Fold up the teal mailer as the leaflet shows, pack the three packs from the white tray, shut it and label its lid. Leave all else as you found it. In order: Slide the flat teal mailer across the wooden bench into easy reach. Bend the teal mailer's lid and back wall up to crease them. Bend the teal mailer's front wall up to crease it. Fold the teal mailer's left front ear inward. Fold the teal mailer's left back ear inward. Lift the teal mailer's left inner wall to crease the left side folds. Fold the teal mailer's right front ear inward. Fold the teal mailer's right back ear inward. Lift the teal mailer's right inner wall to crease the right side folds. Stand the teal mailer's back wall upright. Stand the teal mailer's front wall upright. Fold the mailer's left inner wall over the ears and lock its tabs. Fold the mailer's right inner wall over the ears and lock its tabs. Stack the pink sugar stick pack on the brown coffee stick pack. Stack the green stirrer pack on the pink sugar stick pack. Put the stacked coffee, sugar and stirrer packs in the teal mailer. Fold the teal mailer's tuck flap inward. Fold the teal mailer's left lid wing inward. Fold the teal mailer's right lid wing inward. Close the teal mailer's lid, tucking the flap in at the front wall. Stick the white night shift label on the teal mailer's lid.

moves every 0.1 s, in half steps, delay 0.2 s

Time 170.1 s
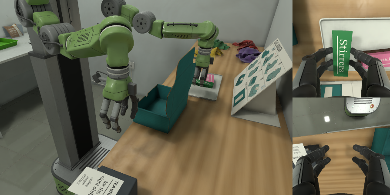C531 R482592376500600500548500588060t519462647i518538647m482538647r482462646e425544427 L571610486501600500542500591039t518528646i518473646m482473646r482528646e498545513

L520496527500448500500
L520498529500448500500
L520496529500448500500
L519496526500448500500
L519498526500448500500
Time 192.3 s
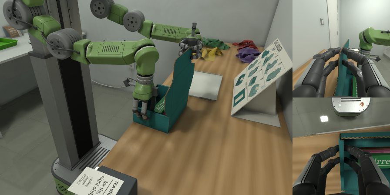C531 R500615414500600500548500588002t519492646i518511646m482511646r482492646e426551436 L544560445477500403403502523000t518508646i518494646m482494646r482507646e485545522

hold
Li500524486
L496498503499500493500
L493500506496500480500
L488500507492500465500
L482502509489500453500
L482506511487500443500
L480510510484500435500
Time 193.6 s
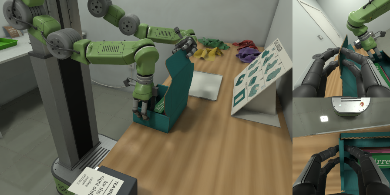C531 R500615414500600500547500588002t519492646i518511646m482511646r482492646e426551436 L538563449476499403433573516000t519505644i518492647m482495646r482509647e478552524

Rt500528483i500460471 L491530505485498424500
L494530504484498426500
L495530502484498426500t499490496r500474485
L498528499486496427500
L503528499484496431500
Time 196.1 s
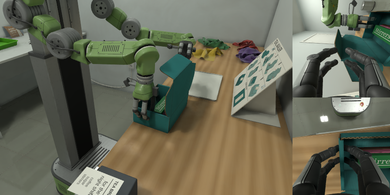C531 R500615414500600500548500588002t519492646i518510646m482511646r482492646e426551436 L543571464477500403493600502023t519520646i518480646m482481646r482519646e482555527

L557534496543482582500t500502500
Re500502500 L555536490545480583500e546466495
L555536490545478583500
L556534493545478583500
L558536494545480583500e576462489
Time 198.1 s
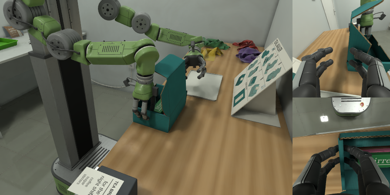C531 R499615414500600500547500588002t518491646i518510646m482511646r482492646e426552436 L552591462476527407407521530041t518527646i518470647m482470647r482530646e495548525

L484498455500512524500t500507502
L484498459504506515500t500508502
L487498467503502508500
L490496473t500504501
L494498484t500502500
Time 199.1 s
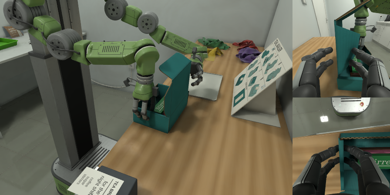C531 R500615414500600500548500588002t519492646i518510646m482510646r482492646e426552436 L545591450460516410409506542047t518533647i518470647m482470647r482530646e503546519

L497498483i500505500m500505500e496506494
Re503502499 L495498482t500497500i500505500m500505500r500495500e494512495
Re503498499 L493498488t500501500i500505500m500505500r500495500e491514496
L492498489i500505500m500505500
L492498489i500505500m500505500r500501500
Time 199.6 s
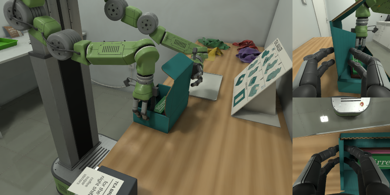C531 R500615414500600500548500588002t519492646i518510646m482510646r482492646e426552436 L545591447460516410409506542035t518527647i518475647m482475647r482525646e502547518

L493498492i500500499m500505500
L494498493i500499500m500505500
Lm500505500
L495500496t500492498i500510497m500508497r500491498
Li500511497r500490498
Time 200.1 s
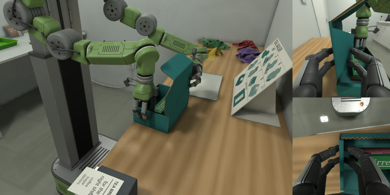C531 R500615414500600500548500588002t519492646i518510646m482510646r482491646e426552436 L544591445460517410409506542034t518529647i518479646m482481647r482525646e501549518

Lt500492498i500511497m500508496r500489497
Lt500494499i500509498m500509497r500489497
Lt500494499i500509498m500510497r500490497
Lt500493499i500509498m500511497r500489497
Lt500493498i500509497m500511496r500489496
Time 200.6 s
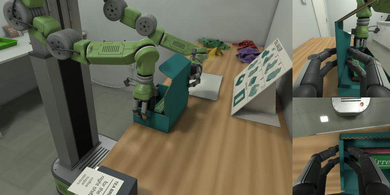C531 R500615414500600500548500588002t519492646i518510646m482510646r482492646e426552436 L544591445460516410409506541017t518521645i518487644m482488644r482518645e500549517

Lt500493498i500508497m500511496r500488496
Lt500493498i500508497m500512496r500487495
Lt500493498i500509497m500513496r500486495
Lt500492497i500511496m500514494r500485494
Lt500496499i500505498m500507497r500492497
Lt500500499i500500499m500500499r500500499
Lt500501500i500499500m500499500r500501500
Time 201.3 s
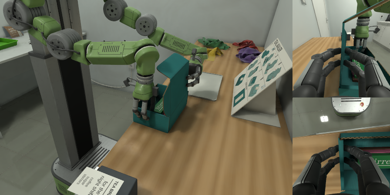C531 R500615414500600500547500588002t519492646i518510646m482510646r482492646e426552436 L544591445460517410409506541005t518515645i518494644m482493644r482513645e501549518

Lt500502500i500498500m500498500r500502500
Lt500502500i500498500m500498500r500502500
Lt500503500i500497500m500498500r500503500
Lt500511501i500485501m500485501r500511501
Lt500520501i500475501m500475501r500520501
Lt500527501i500466501m500471501r500528501
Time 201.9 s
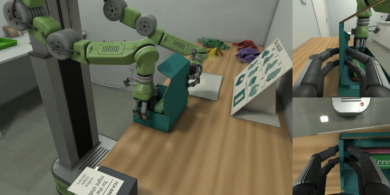C531 R500615414500600500548500588002t519492646i518510646m482510646r482492646e426552436 L544591445460516410409506542013t518519645i518489644m482489645r482516645e500549517

Lt500522500m500477501r500532499
Lt500516501i500483501m500483501r500525499
Lt500510500r500508500
Lm500495500r500497501
hold
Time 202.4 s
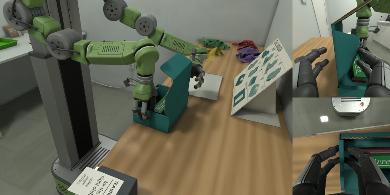C531 R500615414500600500548500588002t519492646i518510646m482510646r482492646e426552436 L544591445460516410409506542081t518551647i518454646m482455647r482554645e500549517

L499498502
L498498504t500499500
L501498507t500498500
L504498511t500497500
L508498517t500497501
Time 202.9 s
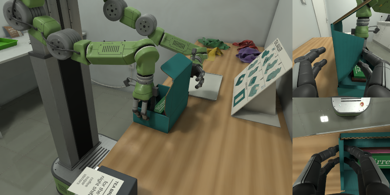C531 R500615414500600500548500588002t519492646i518510646m482510646r482492646e426552436 L544591445460516410409506542086t518554646i518452647m482452647r482549646e500549518

L511498523t501497501
L516498532t501496501
L522498539t500496500
L526500552502500501500
L536500565503500504500t499496500
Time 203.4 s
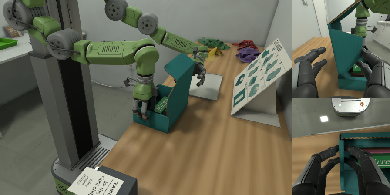C531 R500615414500600500548500588002t519492646i518510646m482510646r482492646e426552436 L547591451460516410409506541084t519552647i518452647m482452647r482549647e503548519

L522504570508502502500
L491514566517504497500
Ri500460471m500461474r500539472 L458524557523506493500t500500499
L436528547526508492500t500499500
L428530531524508491500
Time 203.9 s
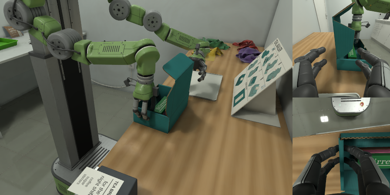C531 R500615414500600500548500588002t519492646i518510646m482510646r482492646e426552436 L551594468459524412410502543080t518548647i518452647m482452647r482549647e508545525

L427534510522508490500
L435538483514506493500
L447538453506502496500t500501500
L466534451
L482530472
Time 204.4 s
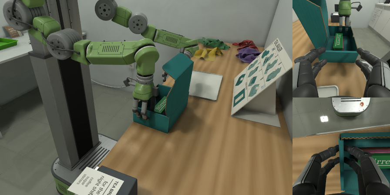C531 R500615415500600500548500588002t519492646i518510646m482510646r482492646e426552436 L534603471457542420412500548079t518547647i518452647m482452647r482549647e490549526

L496526494500500500500
L498526499
L497520501
hold
Lt499499500m500499500
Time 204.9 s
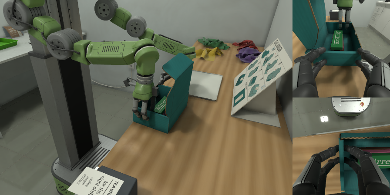C531 R500615414500600500548500588002t519492646i518510646m482510646r482492646e426552436 L531610465457542420412501548080t519549647i518453647m482453647r482549646e488552524

Lt499499500
Lr500499500
R499498502t500515492i500477488m500478489r500522488 Lt499498500
R499494502t500501500i500499500m500499500r500501500
R497482501t500499500i500501500m500501500r500499500 Li500498500
R497464501t500499500i500501500m500501500r500499500 Lt498498500
R499446497503504499500t500498499i500501499m500501499r500499499
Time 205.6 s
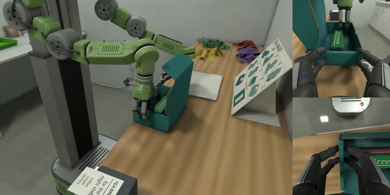C531 R500614415500600500548500588005t519490647i518512647m482512646r482490647e426551436 L531611466457542420412501548080t519549646i518453647m482452647r482548646e488553524

R499426493510512498500t500497499i500501499m500501499r500498499
R499428479521524497500t500491500i500508500m500508500r500491500
R498446462538542494500t500486500i500514500m500514500r500485500 Lt498498500
R497462450548556492500t500484501i500515501m500516501r500483501e511480463
R496466447553560490500i500510500m500510500e506492459 Lr500500501
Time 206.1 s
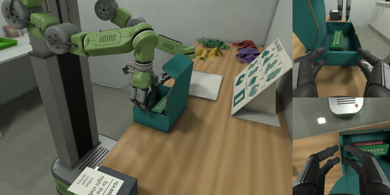C531 R499599412503599510558490581018t519484646i518517646m482517646r482485646e427544433 L531611466457542420412501548080t519548646i518452647m482451646r482548646e488553524

R496468447553560490500e500496458
R495468449553560490500e494494462 Lm500501500
R497468450553560491500e493488464 Le500502500
R501470450553560491500
R516476446553556500500 Lt497498500
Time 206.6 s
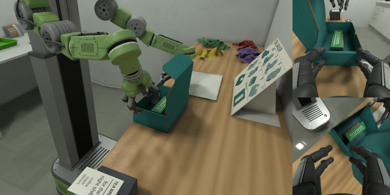C531 R499591401525586545585458533043t519470647i518529646m482529646r482471647e427542425 L531611466457542420412501548080t519548646i518452647m482452646r482548647e488552524

R541484440557552511500 Lr500501500
R561488436560550519500
R568492435560548523500e549496415 Lt497499500e497502501
R568494435559546525500
R567492436560548523500 L496510500t497498501
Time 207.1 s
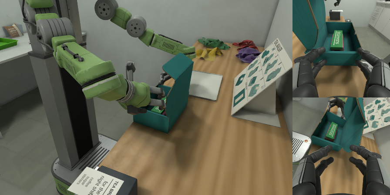C531 R509584385551557564586468460043t519470647i518530646m482530646r482470647e435537404 L531611466457542420412501548080t519548646i518452646m482452646r482548646e488552524

R560490462547538518500 Lm500499500r500500501
R544498510522520510500 Lt497497501
R532500541 Li500497500m500499501
R523500550
R511500543
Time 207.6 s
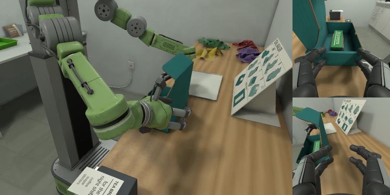C531 R524582376563541567572503431043t519470647i518530646m482530646r482470647e442535396 L531610465457542420412500548080t518549647i518453647m482453646r482549647e489552524

R500502533 Lt497497499i500497500m500499500
R483500527498498495500
R465498528496498485500
R456500532493496477500r500498500
R454502538495490469500 Lr500499500
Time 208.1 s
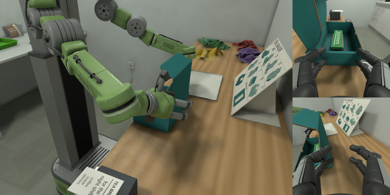C531 R524582385563541566572500431043t519470647i518530646m482530646r482471647e439537403 L531610466457542420412500548080t518549647i518452647m482452647r482548647e489552524

R463506542499486469500 Lt498496500
R474510545507482475500r500496500 Li500497500m500499500
R496510547517478488500t500499500r500496501
R519506544525478503500r500499500 Lm500499500
R533502538525482512500t500495501 Lr500500501
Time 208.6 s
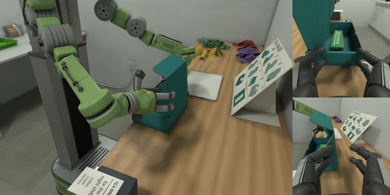C531 R514582394565527571576482437040t519473646i518530646m482530646r482470646e431543410 L531610466457542420412500548080t518548647i518452647m482452647r482548646e489552524

R535500534517490515500t500494501r500501500
R532500530510496511500
R526500525t500496501
R517500517 Lm500501500
R509500509
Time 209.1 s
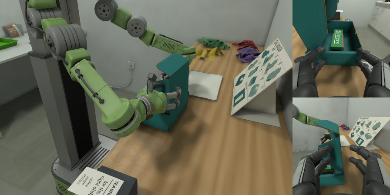C531 R521583405554517583584498446044t519469646i518530646m482530646r482469647e441541406 L531610466457542420412500548080t518548646i518452647m482451647r482548647e489552524

hold
Rt499500500
hold
R500500504497500496500t500505500i500495500m500495500r500505500
R501500512493500490500
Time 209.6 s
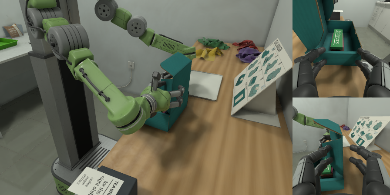C531 R522583406554517583584498446045t518468647i518530646m482530646r482470647e441541406 L531610466456542420412500548080t518548646i518452647m482452647r482548647e489552524

R500502520492502485500t500505500r500505500e482524525
R493502523489502482500t500505500i500495500m500496500r500505500e477532531 Le494506499
R486504525487500476500t500505500i500496500m500496500r500505500e472530531
R482506525485500471500t500499500i500501500m500496500r500499500
R477512525482500467500m500496500
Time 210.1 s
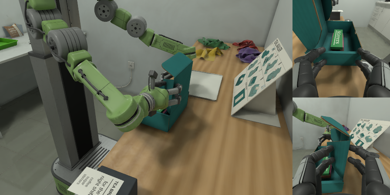C531 R522583409556516581583487446034t518474647i518525646m482525646r482475647e438545411 L531610466457542420412500548080t518548646i518452647m482452647r482548647e489553524

R475514526481500465500m500496500r500498500
R473516525479500464500t500506498i500491498m500493498r500508498
R471522524480500462500t500518495i500474492m500477492r500524492
R469524523478500461500t500527489i500460483m500464482r500537483
R468532525478498463500t500523489i500455479m500462479r500536481
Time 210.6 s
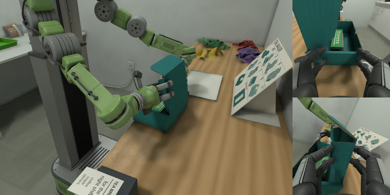C531 R516585415560512579574455450038t518475646i518529647m482523647r482475646e430551419 L531611466456542420412500548080t518548646i518452647m482452647r482548647e489552524

R469540529479496466500t500512493i500458480m500469482r500524486 Lt498494501r500498501
R471546533477496465500t500502499i500460481m500473484r500521488 Li500492499r500495502
R472552536475496464500t500498502 Lt498492501i500490499r500494502
R484536519477500460500t500503500i500475487m500476486r500520489 Li500491499
R490528511482500472500t500507498i500479490m500477487 Lt498495500r500496501
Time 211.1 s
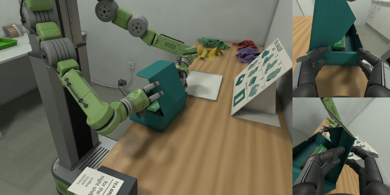C531 R509592418563506577554426461000t518499636i518515643m482509642r482493641e424557424 L531610466454543423414501552078t518549647i518455647m482452647r482551646e490552524

R496516505t500508496i500480490r500519490 Li500493499
R499508506497498496500r500520489 Lt498496499
Ri500478489
Rt500508496 Li500493499
R502502505504500502500t500504498i500489495m500488494r500511495 Lr500496502
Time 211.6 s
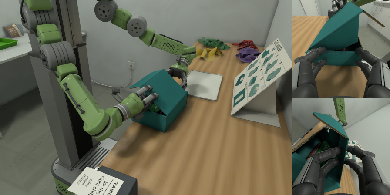C531 R506596420564503577538412471000t518497638i518513643m482509642r482492641e423560425 L530610466455542421413501550078t518547647i518452647m482452647r482549646e489552524

R505496504507500508500t500499500i500499500m500499500r500501500 Lt498497500
R506492501510500511500i500501500m500501500r500499500
R507490499509500513500t500499500i500501500m500501500r500498500 Li500492499r500495502
R505490494509498513500t500498500i500501499m500501499r500497500
R501490487509498513500t500497500i500501499m500501499r500497500
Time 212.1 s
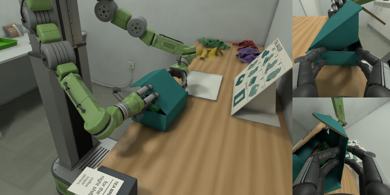C531 R507595420564503577542415468003t518496638i518515644m482511643r482492642e423559425 L531610466455543421413501550078t518547647i518453646m482452647r482549646e489552524

R499492479507500512500t500485505i500509501m500511501r500486503
R494494475506500511500t500472507i500518502m500521503r500476504 Lt498497500
R490494469505500509500t500464506i500526501m500529502r500467503 Lr500494501
R486494463505500509500t500473503i500530499m500524502r500463500
R484492455505500509500t500481501i500532497m500520501r500477500 Lt498498500i500493500
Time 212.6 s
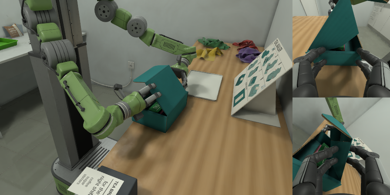C531 R507593416563505577552423463030t518480643i518526646m482522645r482478644e424557423 L531610466455542421413500549079t518547647i518452646m482452647r482549647e489552524

R481492447506500511500i500514499r500491500
R481478442510500522500i500500501
R480456444515500538500i500492502r500502501 Lt498499499i500494500
R493440464519500553500 Lr500494501
R518440495521502565500
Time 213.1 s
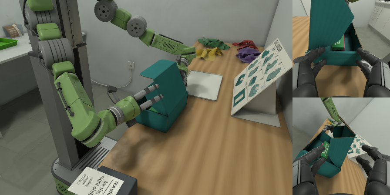C531 R502588403562509578562434458092t518449646i518557646m482550647r482447646e426552414 L531610466456542421413500549079t518547647i518451646m482452647r482549647e489552524

R539444520520502571500i500498500 Lt498499500
R545446527520502576500t500499500 Li500495500
R545444527520500576500e536448493 Lt498500500
R544446525519500573500e544454487 Lr500493500
R544446525519502573500e550460483
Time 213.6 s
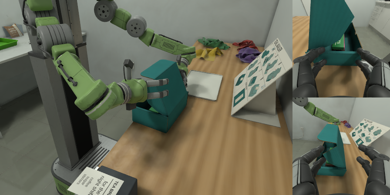C531 R508574404551531580586490449087t518449646i518552647m482551647r482448647e431538413 L531610466456542421412500548080t518547646i518451646m482452647r482549647e489552524

R544446525518502575500e558460481
R543454531517502572500e561464482 Li500496501
R544464543516502565500e558472490 Lt498501501
R538488560513502548500e542490509
R530516578506502525500
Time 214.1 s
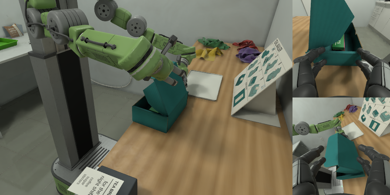C531 R517562410529543585574546452087t518448646i518552647m482551647r482448647e443530409 L531610466456542420412500548080t518547646i518451646m482452647r482549647e489552524

R522538590
R520544593
R515536571 Lt498499500i500494499
R508518535 Lr500497501
hold
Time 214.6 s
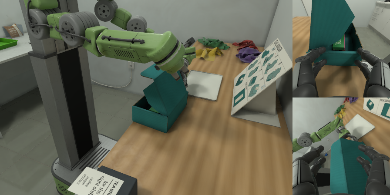C531 R525566431519544588561564454087t518448646i518552646m482551647r482448647e448535417 L531610466457542420412501548080t518548647i518452647m482452647r482546647e489552524

R499502497 Lr500498501
hold
Lr500498500
R501502503 Lt498499499r500499500
R503508517
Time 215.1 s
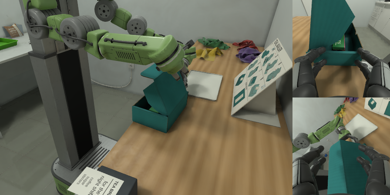C531 R526568435520544588561564454087t518448646i518552647m482551647r482448647e447537419 L531610466456542420412500548080t518548647i518452647m482452647r482546647e489552524

R505516536500502500500 Li500495499
R502522543497502496500 Lr500500501
R498526543494502493500
R487526538490502484500 Lr500501501
R476526533484500477500
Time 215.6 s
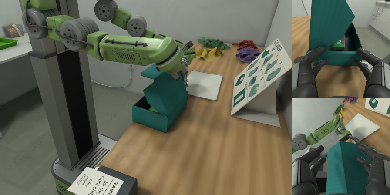C531 R526572442521545587562563452087t518448646i518552647m482551647r482448647e444541424 L531610466457542420412501548080t518548646i518452646m482452647r482546646e489552524

R468526525479500475500 Lr500501501
R466528521479500475500m500501500 Lt499499501r500502501
R468528521480500473500 Li500494500
R472530518481500474500 Lt499498501r500503501
R474530514482500476500
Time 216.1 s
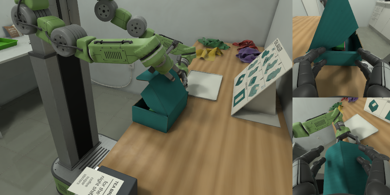C531 R521578449531552580571543444087t518448646i518552646m482551647r482448647e432547431 L531610466456542420412500548080t518548646i518452646m482452647r482546646e489552524

R476528513485500480500
R482524511488500483500 Li500495500r500504501
R485520508490500489500m500499499 Lt498499500
R492512503494500495500 Lr500505501
R497506501 Lr500505500
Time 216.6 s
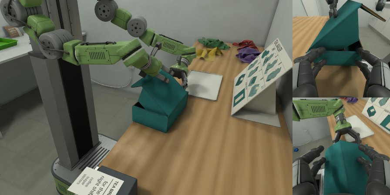C531 R515585453543556571578517439087t518448646i518552646m482553647r482448647e417553438 L531610466456542420413501549080t519548647i518452646m482452647r482546647e489552524

Rm500498500 Li500495500r500506500
R498502499502500501500m500497501
Lt498498499r500506500
Lr500506500
R500500500
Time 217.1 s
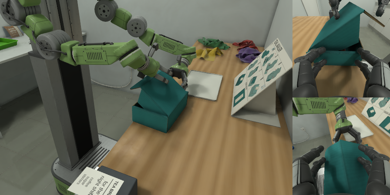C531 R514587453544557569578513439087t518448646i518552647m482553646r482448647e415554439 L531610466456542420412501548080t519549647i518452647m482452647r482547647e489552524

R500502500499500497500t500503500i500497500m500495500r500502500 Lr500507500
R499510502489500486500t500508500i500491500m500491500r500508500
R496518503478500472500t500511500i500488500m500487500r500511500 Li500494500
R496516503478500472500t500509500i500488500m500493501r500512500 Lt498497500r500507500
R499514502482500476500t500506500i500488500m500501500r500498500
R503512499485500480500t500504500i500489500m500503500 Lr500508500
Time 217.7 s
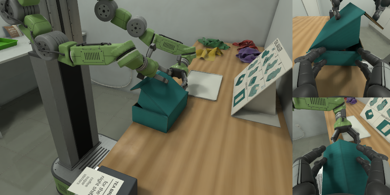C531 R514589453550557565579500439073t518455646i518545646m482548646r482453647e411555441 L531610466457542420412501548080t519549646i518453647m482452647r482547647e489552524

R503510499486500482500t500506500i500495500 Li500494500
R504508497488500483500i500495500 Lt498497501
R504508497489500486500t500505500
R504506497492502489500t500505500i500498500
R505504498494502493500t500501500i500499500m500498500r500502500
